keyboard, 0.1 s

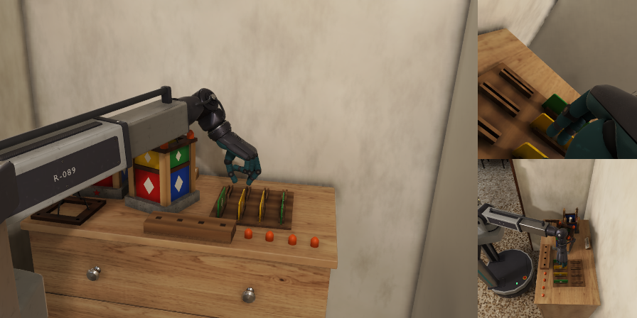R 23 445 1128, 0 100 0, 99 0 -13, 24, tips 15 28 122, 24 67 123, 6 67 122, -9 31 78, -18 32 71. Base. Camera 1492, 1 33 95, 100 -3 0

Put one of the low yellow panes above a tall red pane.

> d1 f5 s1 x1
